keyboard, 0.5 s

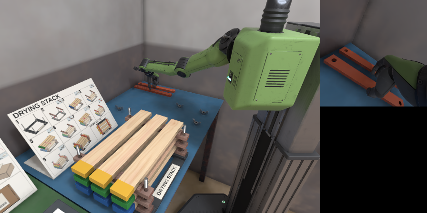R -42 570 1285, 2 100 1, 48 -2 88, 41, tips 15 19 124, 24 75 125, 6 75 125, -10 40 65. Base. Camera 609, 1 50 87, 100 -3 0

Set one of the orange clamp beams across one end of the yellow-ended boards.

> f13 k1 j1 z2 thumb 0 -3 0 index 0 0 1 middle 0 1 1 ring 0 0 1
